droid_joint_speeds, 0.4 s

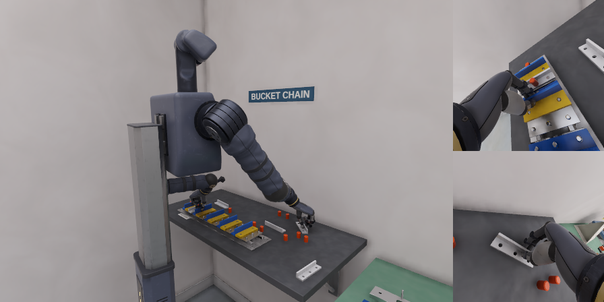R joints 39 -1 -60 49 -8 -68 88, 610 -54 23, 4 -2 -100, 85 -52 5, 3, tips 15 37 125, 24 54 126, 7 54 126, -10 40 66, -21 39 60. L joints -27 9 -4 117 -33 -102 109, 243 358 55, 3 9 -100, 26 -96 -7, 0, tips 16 -38 124, 24 -52 126, 7 -54 125, -10 -43 56, -22 -41 51. Torso joints 914. Base. Camera -322 -890 617, 50 85 -18, 86 -51 -2

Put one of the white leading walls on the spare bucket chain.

[0.00, 0.01, 0.01, 0.04, 0.00, -0.03, -0.01, 1.00, 0.004, 0.035, -0.017, -0.004, -0.020, -0.008, -0.002, -0.019, -0.010, 0.000, 0.000, -0.012, 0.003, -0.001, -0.008, 0.00, 0.00, 0.00, 0.00, 0.00, 0.00, 0.00, 1.00, -0.008, 0.029, 0.014, 0.004, -0.017, 0.008, 0.002, -0.012, 0.007, 0.000, 0.000, 0.000, 0.000, 0.000, 0.000, 0.000, 0.000, 0.000, 0.000]
